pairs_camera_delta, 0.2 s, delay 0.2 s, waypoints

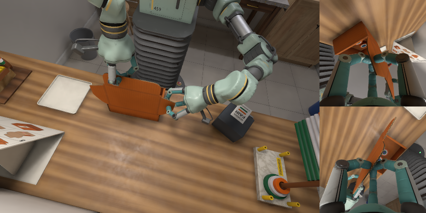R -123 -85 490, -11 60 79, 18 -77 61, 1, tips 0 -11 132, 6 4 132, -5 4 132. L 28 -2 573, -78 21 59, -15 86 -50, 1, tips 0 10 132, 6 -5 132, -6 -5 132. Base. Camera 633, 11 -48 -87

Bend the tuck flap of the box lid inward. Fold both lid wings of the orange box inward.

R: position x=+0 y=-4 z=+3 rotation rx=-8.6 ry=-3.4 rz=+1.4 grip=-1 thumb thumb_x=+0 thumb_y=+8 thumb_z=-5 index index_x=-9 index_y=-6 index_z=-9 middle middle_x=+11 middle_y=-7 middle_z=-9 | L: position x=+1 y=+0 z=+0 grip=-1 thumb thumb_x=+0 thumb_y=-8 thumb_z=-5 index index_x=-10 index_y=+6 index_z=-8 middle middle_x=+9 middle_y=+6 middle_z=-8 | base forward=+0 left=+0 turn_left=+0.0
